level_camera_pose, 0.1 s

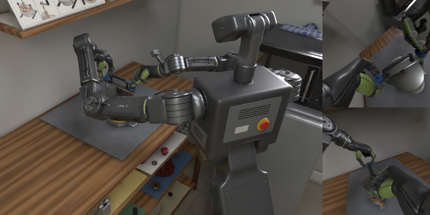R -89 699 1204, -67 70 -25, -35 -1 94, 0, tips 16 41 124, 24 50 125, 6 48 123, -10 42 61, -21 41 55. L -220 715 1292, 0 100 0, -54 -1 -84, 30, tips 15 -24 124, 24 -69 125, 6 -69 125, -10 -40 66, -22 -39 59. Base. Camera 933, 3 56 83, 100 -5 0
R478675551433570475465499594000t500500500i500500500m500500500r500500500l500500500 L445679573500600500446499416030t500500500i500500500m500500500r500500500l500500500 B500500500

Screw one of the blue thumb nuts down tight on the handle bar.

R478677551434570475465500594000t500504499i499498499m500500501 L445679573500600500482500402030m500501500l500500499
